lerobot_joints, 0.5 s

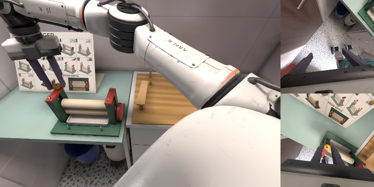R joints 103 9 -94 41 -79 98 62, 611 -125 1043, 0 1 -100, -49 -87 0, 34. L joints -12 129 43 110 135 -98 42, 335 285 1177, 0 0 -100, 0 -100 0, 128. Torso joints 358. Base. Head -48 42. Camera 126 -62 1334, 50 -55 -67, -74 -67 0
{"right_j1.pos": 103.4, "right_j2.pos": 8.8, "right_j3.pos": -94.1, "right_j4.pos": 41.1, "right_j5.pos": -79.5, "right_j6.pos": 98.4, "right_j7.pos": 61.9, "right_grip.pos": 27, "left_j1.pos": -11.8, "left_j2.pos": 128.9, "left_j3.pos": 42.7, "left_j4.pos": 109.9, "left_j5.pos": 135.1, "left_j6.pos": -97.6, "left_j7.pos": 42.3, "left_grip.pos": 100, "t1.pos": 358.4, "forward.pos": 0.0, "left.pos": 0.0, "turn_left.pos": 0.0, "pan.pos": -47.6, "tilt.pos": 42.0}

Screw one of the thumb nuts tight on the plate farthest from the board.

{"right_j1.pos": 102.6, "right_j2.pos": 8.6, "right_j3.pos": -91.9, "right_j4.pos": 40.8, "right_j5.pos": -81.8, "right_j6.pos": 99.3, "right_j7.pos": -5.7, "right_grip.pos": 27, "left_j1.pos": -11.9, "left_j2.pos": 128.9, "left_j3.pos": 42.7, "left_j4.pos": 109.9, "left_j5.pos": 135.1, "left_j6.pos": -97.6, "left_j7.pos": 42.3, "left_grip.pos": 100, "t1.pos": 358.4, "forward.pos": 0.0, "left.pos": 0.0, "turn_left.pos": 0.0, "pan.pos": -47.6, "tilt.pos": 42.0}
